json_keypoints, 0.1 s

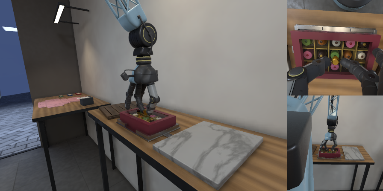R 603 -279 74, 0 2 -100, 11 99 2, 22, tips 0 -23 176, 30 95 176, 0 23 178, -30 95 176. Camera 221 -690 232, 66 73 -18, 73 -68 -6
{"arm": {"points": [602.8, -281.0, 194.2, 600.1, -300.0, 73.8, 604.9, -257.8, 74.6], "thumb": [0.0, -23.1, 175.6], "index": [30.3, 95.3, 175.6], "middle": [0.0, 22.7, 178.3], "ring": [-30.3, 95.4, 176.2]}}

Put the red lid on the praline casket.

{"arm": {"points": [602.8, -281.1, 195.0, 600.1, -300.5, 74.7, 605.0, -257.4, 75.4], "thumb": [0.0, -24.2, 175.6], "index": [30.3, 112.3, 166.6], "middle": [0.0, 22.5, 178.3], "ring": [-30.3, 112.4, 167.2]}}
